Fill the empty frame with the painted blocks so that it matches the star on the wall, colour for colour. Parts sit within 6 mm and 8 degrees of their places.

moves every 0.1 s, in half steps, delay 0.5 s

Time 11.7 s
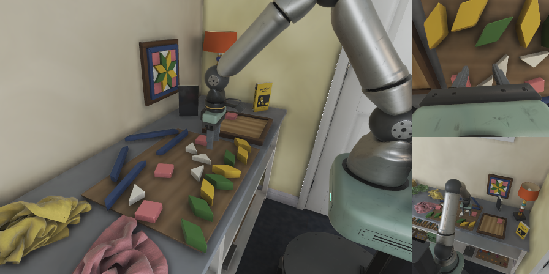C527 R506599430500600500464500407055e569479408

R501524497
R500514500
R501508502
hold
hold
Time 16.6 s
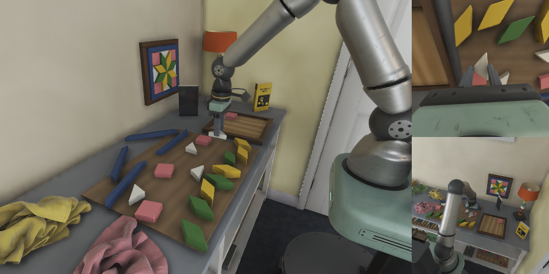C527 R513594445500600500462500407033e575477414

R536530555500502500500
R519530531
R505524511
R500516500
R499508498
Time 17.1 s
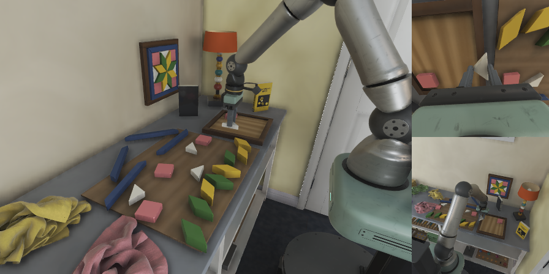C527 R527595468500600500461500408033e580478423

hold
R500500500
hold
hold
R499504498
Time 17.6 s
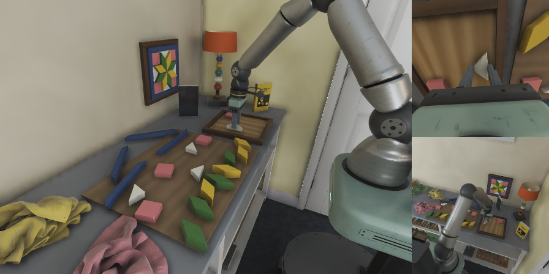C527 R532602476500600500460500408033e579481430

R499510498
R500512500499500498500
R500510500
R500506500
hold
R500502500
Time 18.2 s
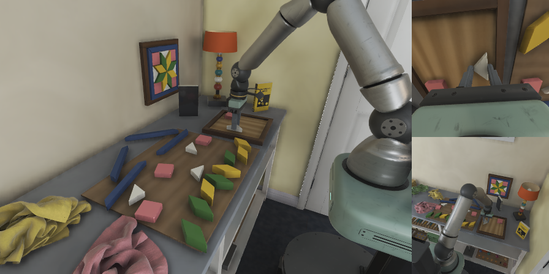C527 R532603476500600500460500408033e579481430

hold
hold
R500502500498500501513
hold
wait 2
R499492498
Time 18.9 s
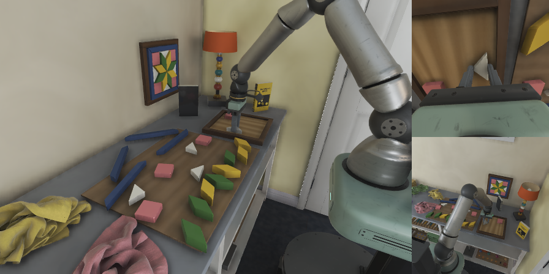C527 R532605476501600500460500408033e578483431

R498480497500502500500
R485468486500510500500
R464462469500520500500
R448466453500528500500
R442476448500532500500
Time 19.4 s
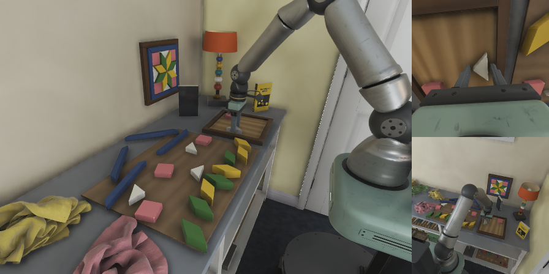C527 R532605476500600499460499408046e578483431

R440486444500534500500
R439494443500534500500
R439498443500534500500
R439500443500534500500
R438500445500534500500
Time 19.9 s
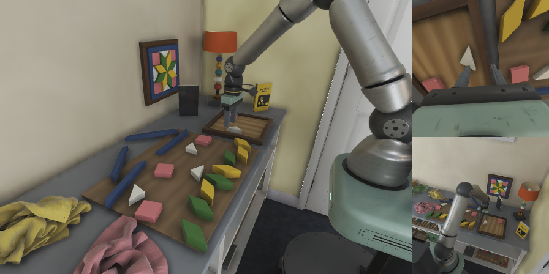C527 R523596468500600499445499417046e577480424

R438500445500534500500
R440502444500534500500
R439502443500534500500
R441504446500532500500
R448506453500528500500
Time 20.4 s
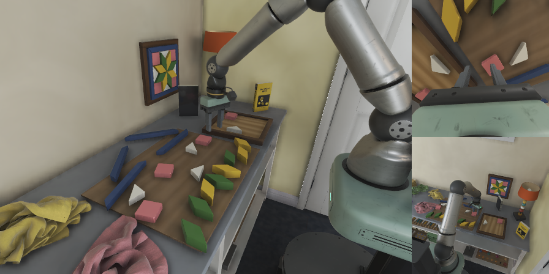C527 R506595452500600500421500439046e568481415

R463510467501520502500
R481516484501510502500
R494516495
R499510498
R500504500
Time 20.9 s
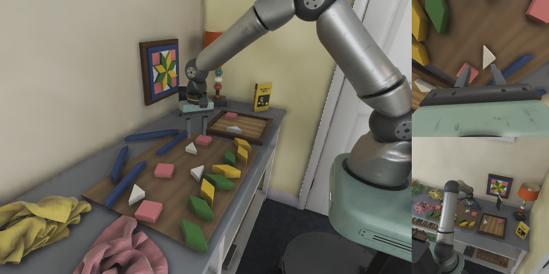C527 R490596437500600500406500467046e559487405

hold
hold
hold
R501508502
R503516501
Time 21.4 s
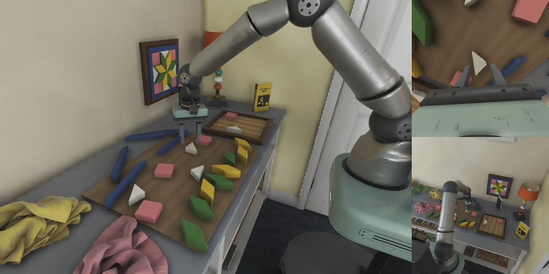C527 R486599433500600500404500474046e555490403

R503524501
R500528500
R500526500
R500516500
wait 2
R500500500
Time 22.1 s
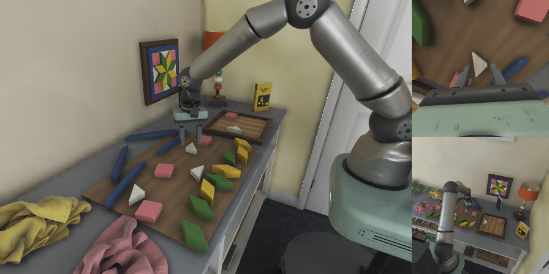C527 R486602434500600500404500473046e554491403

hold
R500500500500500500482
hold
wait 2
R500498500
R501486502500500500494
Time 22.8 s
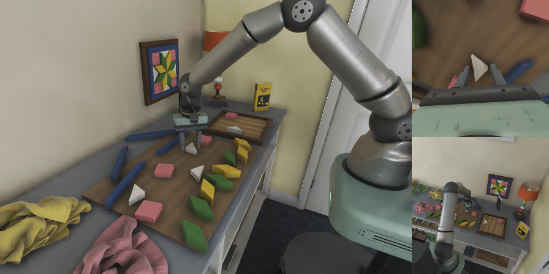C527 R486606434500600500404500473046e552493404

R506470508500498500500
R521456527500492500500
R540452548499484498500
R553460566499478498500
R561476574500474500500
R563490578500474500500
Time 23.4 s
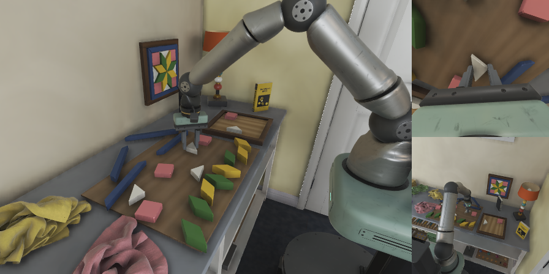C527 R486605434500600500404500473033e553492404

R564496579500474500500
R564498579500474500500
R564500579500472500500
R564500579500472500500
R566500581500474500500
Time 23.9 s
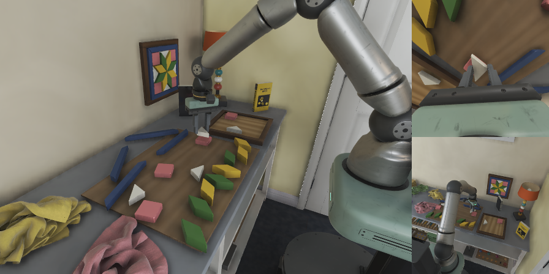C527 R497594448500600500409500458033e562485410

R564500579500474500500
R564500579502472499500
R564500579502472499500
R564502579500474500500
R563506581500474500500
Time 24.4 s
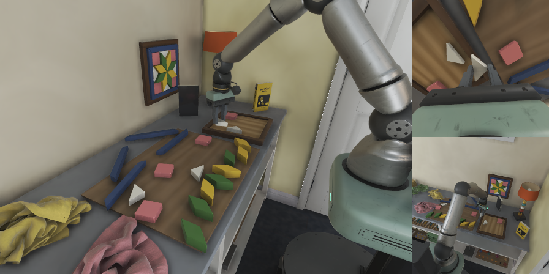C527 R515594470500600500423499436033e571482422

R562510579500474500500
R555520569500476500500
R545528554502480499500
R526530531
R508526509
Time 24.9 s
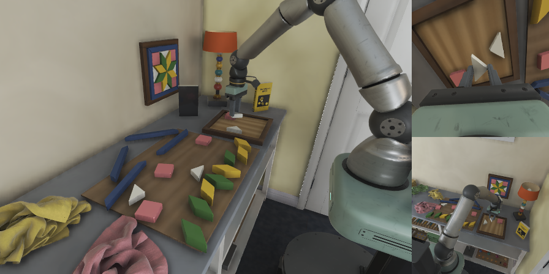C527 R533594492500600500442500418033e580483434

R500516500500500500500
R500508500
hold
hold
hold
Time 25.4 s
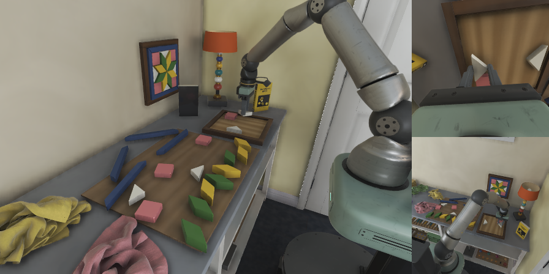C527 R547600508500600500459500409033e585489445

R500506500501498502500
R500510500
R500512500
R500510500
R502506499
hold
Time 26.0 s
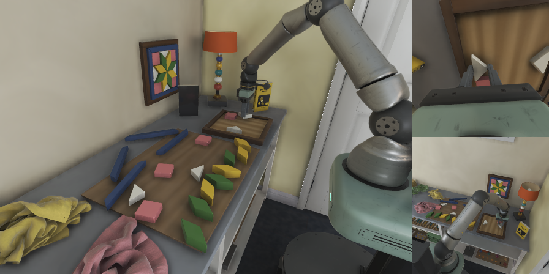C527 R547602508500600500459500409033e585490446

R500502500
hold
hold
R498502501500500500510
R498502501500500500505
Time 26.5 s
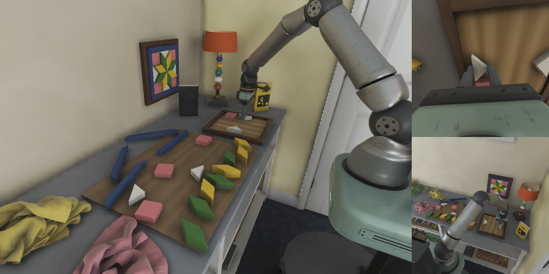C527 R547605508500600500460500408033e584491447

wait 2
R500490500
R499476498
R497452495
R490426490498504501500
R478412479498508501500
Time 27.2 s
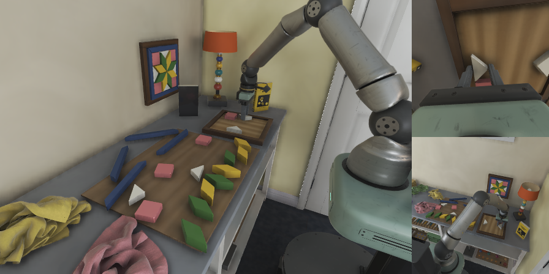C527 R547605508500600500460500408038e584491447

R462414463498510501500
R448430449498514501500
R435450438498518501500
R428470431498520501500
R426486427498520504500
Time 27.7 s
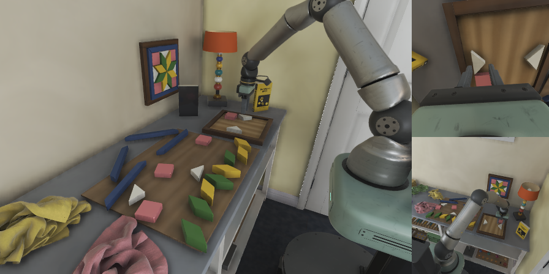C527 R546595507499600500459500409038e586486443

R425498426498522504500
R422500425497522502500
R422500425497520502500
R423500427498520504500
R423500427498522504500
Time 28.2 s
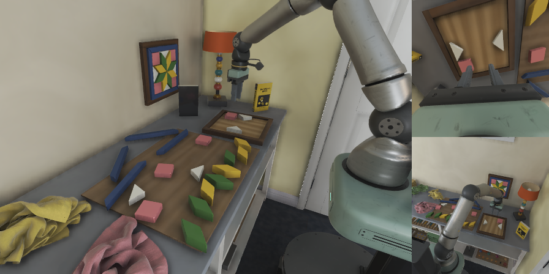C527 R530578493498600499446498416038e584479431

R423500427497522502500
R423500427497522502500
R424500426497522502500
R425500426497520502500
R423500427497520502500
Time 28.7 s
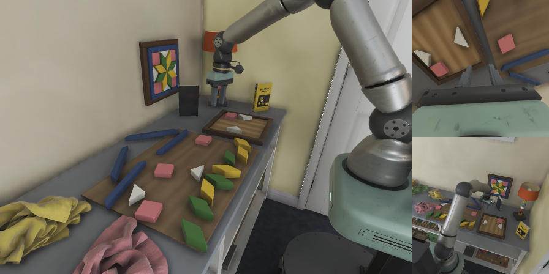C527 R509577472494600498430495429038e576479422

R423500427495522503500
R423502427495522503500
R425500426497520502500
R423500424497520502500
R423500427497522502500
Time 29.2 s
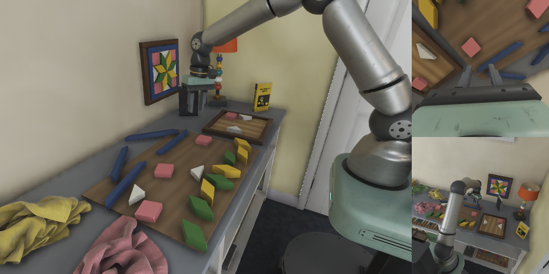C527 R488577451492600497417492445038e566483414

R423500427495522503500
R423500427495520503500
R423502427497520502500
R427504429497520502500
R433506434497520502500
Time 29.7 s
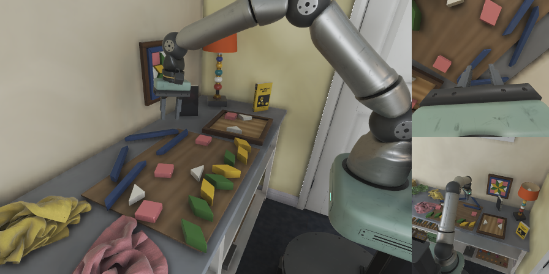C527 R466577431489599495408488464038e554491406

R451510454497514502500
R474518477
R491516494499502503500
R498512497
hold
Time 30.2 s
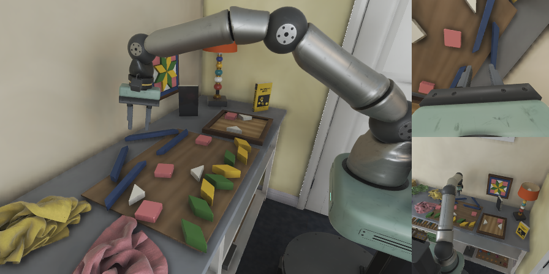C527 R445577410487599494402486484038e541506398

R500500500500500500500
hold
hold
R496508498500500500490
R491520494
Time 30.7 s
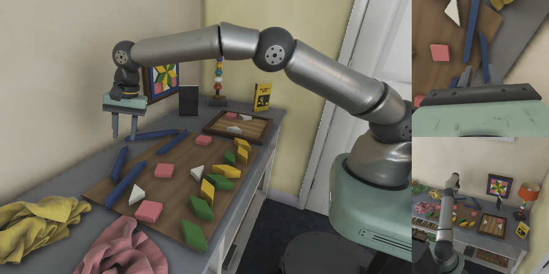C527 R438581404485599493402484491038e537515395

R485540486500498500500
R479556480
R475566478499498498500
R476566480
R483560485
R490548490
